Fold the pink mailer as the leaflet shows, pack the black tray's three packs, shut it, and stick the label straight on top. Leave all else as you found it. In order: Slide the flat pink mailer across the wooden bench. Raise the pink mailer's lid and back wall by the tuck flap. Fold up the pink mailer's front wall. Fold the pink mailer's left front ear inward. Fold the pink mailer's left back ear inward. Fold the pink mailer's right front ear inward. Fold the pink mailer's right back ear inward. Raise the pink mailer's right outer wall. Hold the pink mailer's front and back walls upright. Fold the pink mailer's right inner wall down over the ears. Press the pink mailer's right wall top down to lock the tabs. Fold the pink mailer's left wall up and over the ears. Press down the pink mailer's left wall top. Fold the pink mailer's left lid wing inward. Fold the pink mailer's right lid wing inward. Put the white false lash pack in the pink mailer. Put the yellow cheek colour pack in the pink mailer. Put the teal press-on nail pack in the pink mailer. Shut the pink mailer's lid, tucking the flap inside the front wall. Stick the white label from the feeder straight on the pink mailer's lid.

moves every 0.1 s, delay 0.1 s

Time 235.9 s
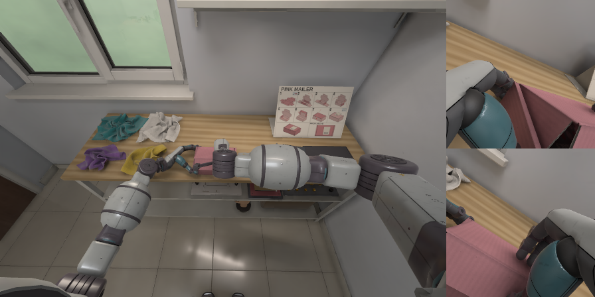C550 R495658368501597523501477597055t521519653i530595654m506593654e608599307 L463678378589547502502500400119t522520647i530363650m507369654e401649239 E501550

Rt501506500
R500503500
Rm500498500
hold
Rm500499500
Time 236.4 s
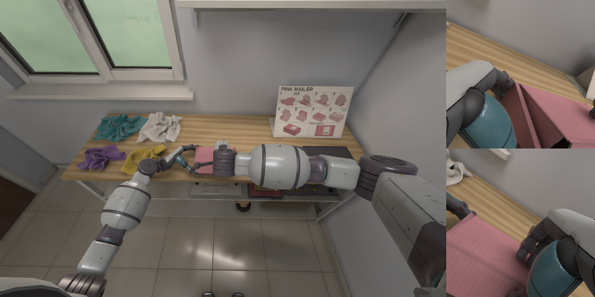C550 R495660367500598519502481598052t521521653i530595654m506593654e608600307 L463678379589546502502500400119t522520647i530363650m507369654e401649239 E501550

L500500500
Rt500505499m500499500 L500500499
Rm500500501
Rm500501500
hold
Rt501505500m500501500 L500500499500500500500
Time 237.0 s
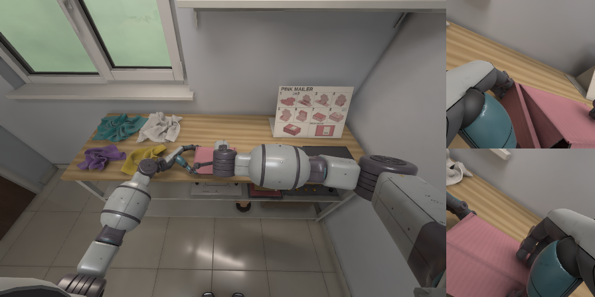C550 R495660367500598519502481598052t521521653i530595654m506594654e608600307 L463678378589546502502500400119t521520647i530363650m506369654e401649238 E501550

Ri500501500m500501500
R500503496495500500500t501500500i500504500m500505501
R500505489489500500500t501495500i500508500m500510501
R499507484486500501500t501489500i500510500m500514500e500497502
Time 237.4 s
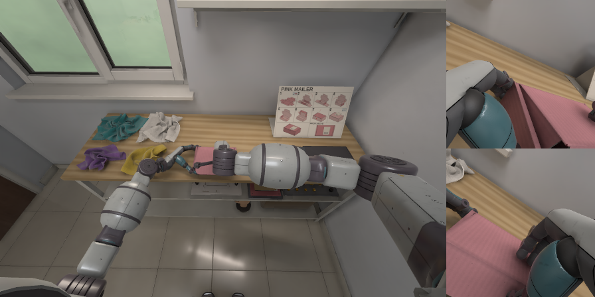C550 R495661366500599514502486599055t522522653i530597654m506598654e608600307 L463678378589546502502500400119t521520647i530363650m506369654e401649238 E501550

R499508482487500501500t500486500i500511500m500515499e500498502
R500506482489500500500t499489500i500508500m500511499e500499500
R500506483489500500500m500506500e499501499
R500506487492500500500e499501499
